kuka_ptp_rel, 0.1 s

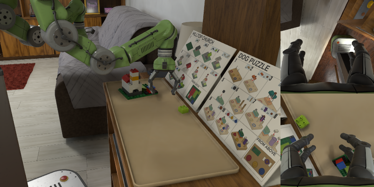R joints 3 12 27 71 103 158 -37, 522 -256 73, -11 -13 -98, -79 61 1, 70, tips 19 -43 145, 18 43 146, -18 43 146, -18 -43 146. L joints 22 -35 77 73 64 -153 133, 392 321 123, 0 0 -100, 0 -100 0, 126, tips 18 74 147, 18 -74 147, -18 -74 147, -18 74 147. Torso joints 693. Base. Camera -147 -1058 523, 52 75 -41, 83 -56 0

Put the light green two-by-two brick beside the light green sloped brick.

R: PTP_REL {A1 1.85, A2 3.50, A3 -2.49, A4 -2.28, A5 -1.16, A6 1.28, A7 6.30}
R: GRIP(69.7)
